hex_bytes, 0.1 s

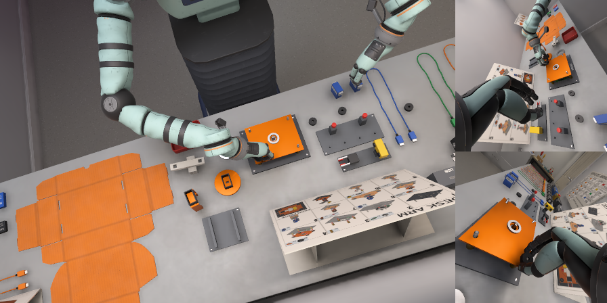R -65 1055 360, -1 100 3, 100 1 0, 21, tips 12 20 104, 18 53 106, 4 54 105. L 214 879 507, 0 100 -1, 66 1 75, 17, tips 12 -25 104, 20 -54 106, 5 -54 106. Base. Camera 1124, -14 93 33, 99 15 0

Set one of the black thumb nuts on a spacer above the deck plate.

800800800800800800AB07FF7ED8008008157FF800800800800800800800800800CA5800800800800800800800800800800800800
